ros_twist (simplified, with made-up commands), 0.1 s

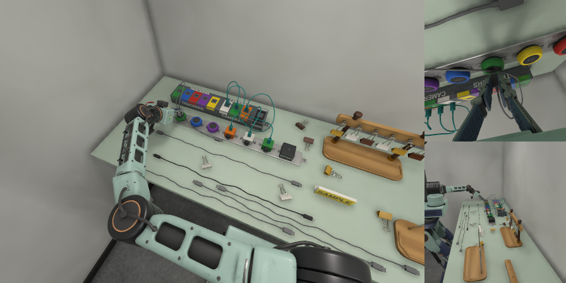R 512 556 73, 77 -1 -64, 2 100 2, 15. Base. Camera -14 161 725, 54 22 -81, 38 -92 0

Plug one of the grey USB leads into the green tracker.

twist: {linear: {x: 0.004, y: -0.008, z: -0.018}, angular: {x: 0.00, y: 0.00, z: 0.00}}
gripper: {position: 0.000}
cmd_vel: {linear: {x: 0.000, y: 0.000}, angular: {z: 0.00}}
